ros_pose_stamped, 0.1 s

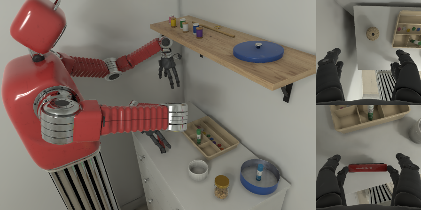R 418 27 77, 48 -12 -87, -24 -97 0, 126, tips 18 -74 147, 18 74 146, -18 57 151, -18 -61 150. L 598 263 253, 0 0 -100, 0 -100 0, 126, tips 18 74 147, 18 -74 147, -18 -74 147, -18 74 147. Camera 59 -841 902, 32 77 -55, 89 -44 -10
right_pose: {position: {x: 0.4177, y: 0.0270, z: 0.0772}, orientation: {x: 0.959, y: -0.118, z: 0.256, w: 0.030}}
right_gripper: {position: 0.1261}
right_thumb: {thumb_x: 0.0184, thumb_y: -0.0741, thumb_z: 0.1465}
right_index: {index_x: 0.0184, index_y: 0.0739, index_z: 0.1464}
right_middle: {middle_x: -0.0184, middle_y: 0.0567, middle_z: 0.1506}
right_ring: {ring_x: -0.0184, ring_y: -0.0612, ring_z: 0.1501}
left_pose: {position: {x: 0.5975, y: 0.2633, z: 0.2525}, orientation: {x: 1.000, y: 0.000, z: -0.001, w: 0.000}}
left_gripper: {position: 0.1261}
left_thumb: {thumb_x: 0.0184, thumb_y: 0.0740, thumb_z: 0.1466}
left_index: {index_x: 0.0184, index_y: -0.0741, index_z: 0.1465}
left_middle: {middle_x: -0.0184, middle_y: -0.0741, middle_z: 0.1465}
left_ring: {ring_x: -0.0184, ring_y: 0.0741, ring_z: 0.1465}

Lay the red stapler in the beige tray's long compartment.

right_pose: {position: {x: 0.4361, y: 0.0211, z: 0.1148}, orientation: {x: 0.961, y: -0.106, z: 0.256, w: 0.027}}
right_thumb: {thumb_x: 0.0184, thumb_y: -0.0736, thumb_z: 0.1461}
right_index: {index_x: 0.0184, index_y: 0.0745, index_z: 0.1464}
right_middle: {middle_x: -0.0184, middle_y: 0.0391, middle_z: 0.1523}
right_ring: {ring_x: -0.0184, ring_y: -0.0457, ring_z: 0.1523}
left_pose: {position: {x: 0.5975, y: 0.2631, z: 0.2526}, orientation: {x: 1.000, y: 0.000, z: 0.000, w: 0.000}}
